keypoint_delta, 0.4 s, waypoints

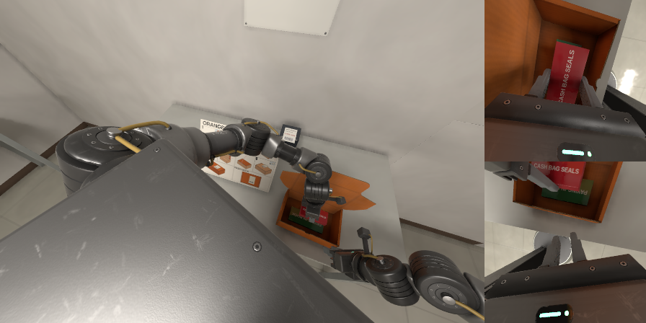R 313 651 59, -14 92 36, 99 13 4, 21. L 306 701 203, 27 96 -11, -40 0 -92, 54. Base. Head 42 56. Camera 1613, 0 83 56, 100 0 0

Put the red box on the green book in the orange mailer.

R500500500 L499531501502499505499499496 B500500500 E500500
